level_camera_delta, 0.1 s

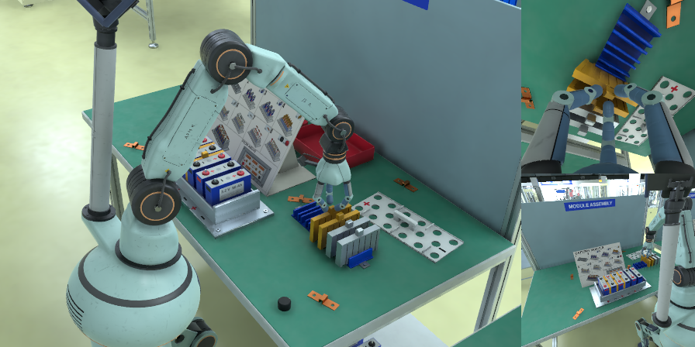R 192 1044 1397, 1 100 0, 84 0 55, 21, tips 0 -18 147, 16 10 146, -16 10 146. Base. Camera 1153, 0 56 83, 100 0 0

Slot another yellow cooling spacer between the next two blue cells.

R500509500500500500494t500504499i497498499m503498499 B500500500
